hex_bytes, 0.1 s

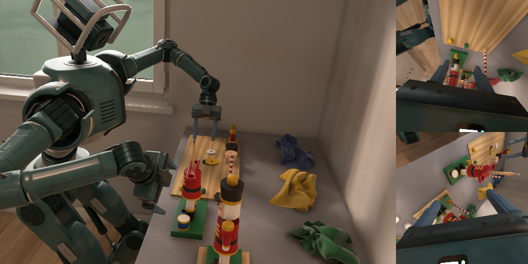R -55 522 789, 33 73 60, 18 -67 72, 110. L 52 580 1237, -7 82 -57, 99 1 -12, 58. Base. Camera 1501, 2 41 91, 100 -5 0

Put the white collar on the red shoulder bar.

80080080080080080000092081B7C07F57E6806794800800800
